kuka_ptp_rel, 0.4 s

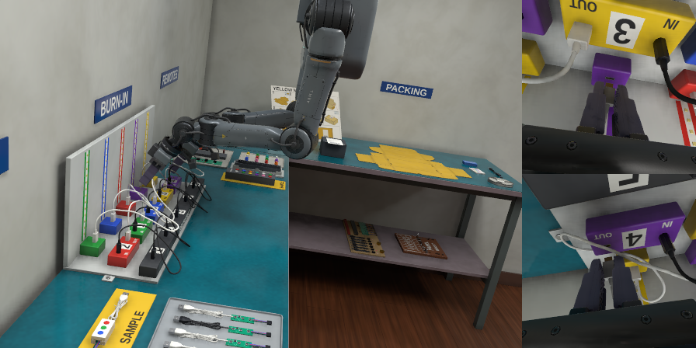R joints -3 -7 -34 87 42 -53 -10, 465 -35 64, 52 0 -86, 0 100 0, 15. L joints -1 -4 -18 88 23 -57 -7, 519 130 66, 51 0 -86, 0 100 0, 15. Torso joints 589. Base. Camera 153 1614 605, 0 -95 -30, -99 -5 14

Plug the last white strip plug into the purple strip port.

R: PTP_REL {A1 -1.80, A2 0.81, A3 -1.49, A4 2.42, A5 2.04, A6 -0.12, A7 -0.95}
R: GRIP(0.0)
L: GRIP(0.0)
